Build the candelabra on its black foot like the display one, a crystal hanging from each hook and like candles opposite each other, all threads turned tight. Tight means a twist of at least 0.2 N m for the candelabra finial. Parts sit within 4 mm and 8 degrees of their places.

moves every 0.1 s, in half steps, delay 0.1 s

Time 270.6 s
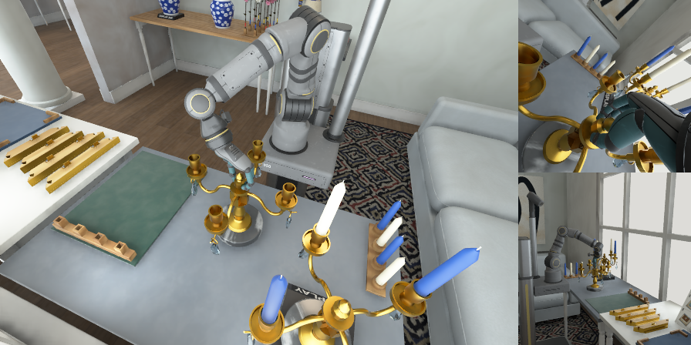C544 R495615359500600500582500442020t512522604i520554605m505556605e531541414

R496504497500584500500
R498504500502620500500
R498506500502636500500
R498506500500638500500t502512497i498494498
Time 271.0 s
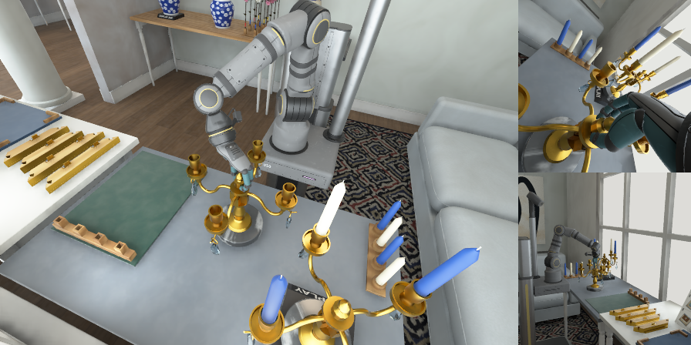C544 R495615359500600501558501419020t513522604i520554605m505556605e532538424

R496504499498634500500
R496502497496626501500
R496502499495618503500
R498502500497612504500
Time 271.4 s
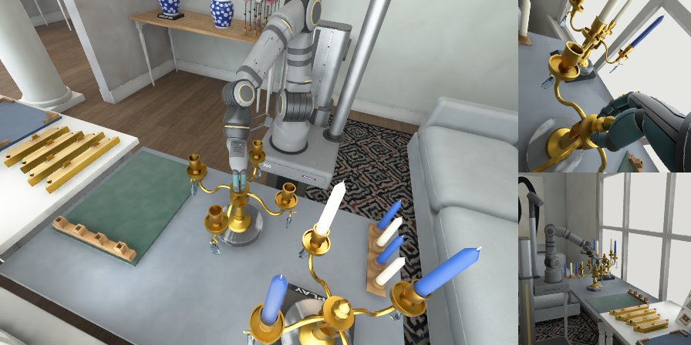C544 R495616359501600502489502401020t513523604i520555605m505557605e532537445

R498504500500610502500
R498504500500610500500
R498504500502618500500
R496504501502628502500
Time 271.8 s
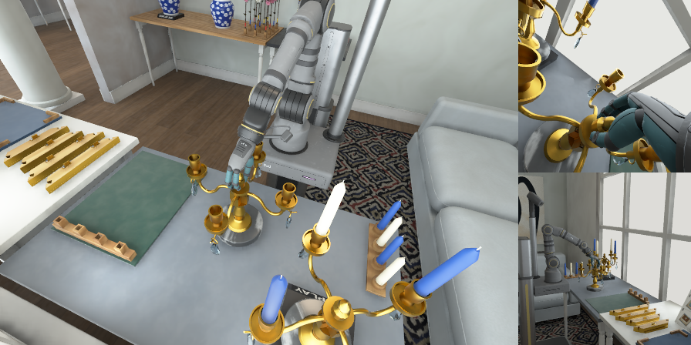C544 R495616359501600500435501424020t514523604i520555605m505557605e541537444

R496504501502636502500
R498504502501642504500
R498504502502644502500t500510497i499492497m500491497
R498502502502644502500
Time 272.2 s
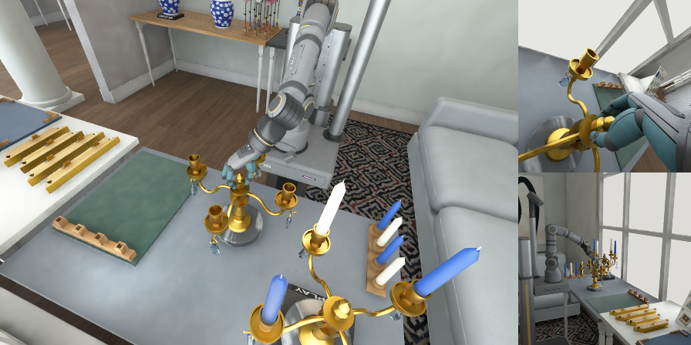C544 R495616359501600500401501483020t514523604i520555605m505557605e539537434

R500502502502644502500
R500504502504644501500
R502504502504618501500
R502504502504576501500
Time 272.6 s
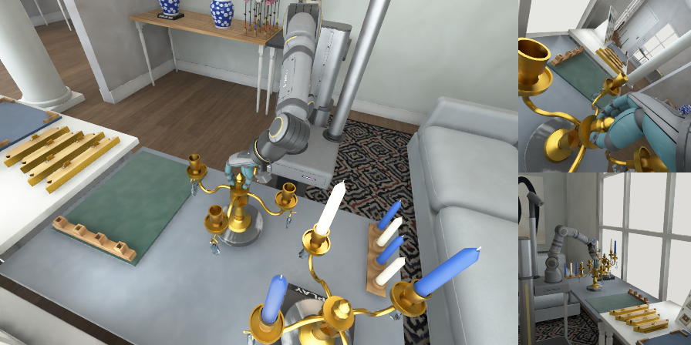C544 R494616359500600499418501557020t514522604i520554605m506556605e527540418

hold
hold
hold
Rt499512498i499494499
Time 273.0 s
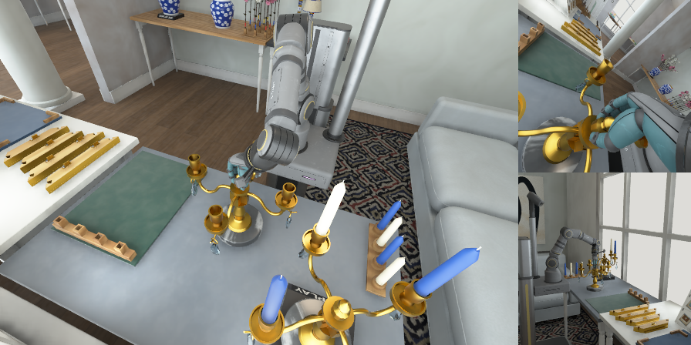C544 R494616359500600500441500581020t514522604i520554605m506556605e523543412

Rt500509498i499496499m500495498
R502502500500496498500t500502500i500499500m500498500
R502504500500482498500t500499500i500500499m500501500
R502504500500444498500t500498500i500501500m500501500
R500504500500402498500t500498500i500501500m500502500
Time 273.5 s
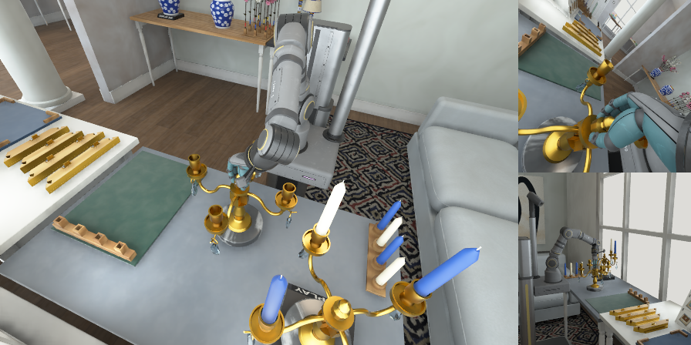C544 R494616359500600500438500578023t514521604i520556605m506557605e523543412

R500502500500370500500t500497500i500502500m500502500
R500502502500354500500t500497500i500503500m500503500
R500502502500350500500
R500502502500350500500m500502500
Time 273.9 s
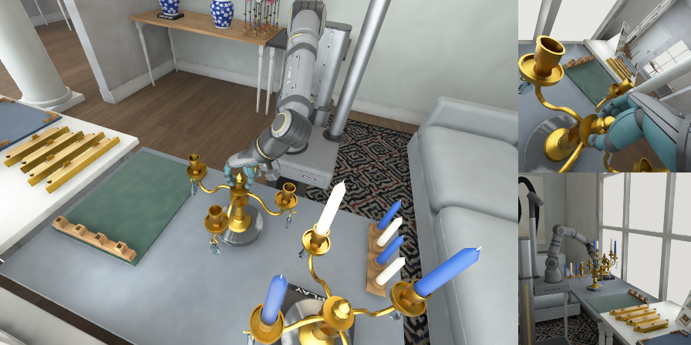C544 R495616359501600500403501523029t514518604i520559605m506560605e531538424

R498502500500354500500t499499500i500502500m500502500
R500502500498358500500t499499500
R498500498498368502500i500502500
R496498497496378501500
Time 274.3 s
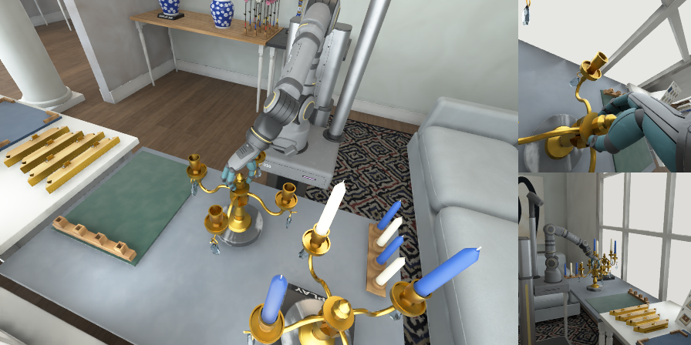C544 R495616359502600502415503447032t513517604i520561605m506562605e542537439

R494498497496386501500
R494502497498390502500
R496504497498392502500
R496506499500388500500e439502489
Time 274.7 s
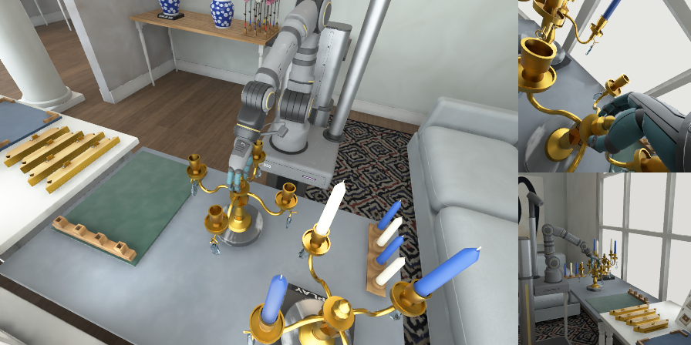C544 R495616359501600501461501408033t513517604i520562605m506562605e538537446

R498506500500374500500
R496504499498362500500
R496500497496352499500
R495496493494350499500
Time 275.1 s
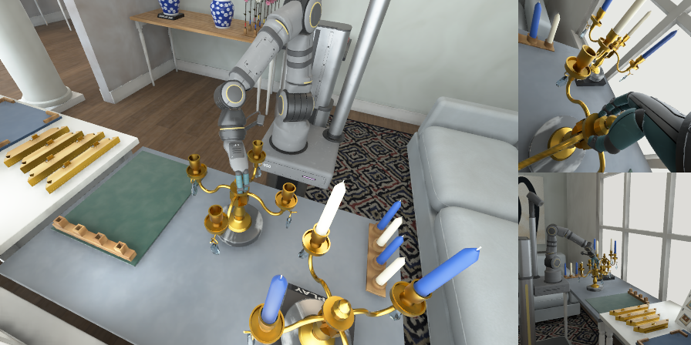C544 R495617360501600503527503404033t513517604i520562605m506562605e530537440

R497496493494348499500
R499502496496364497500
R500506500499406496500
hold
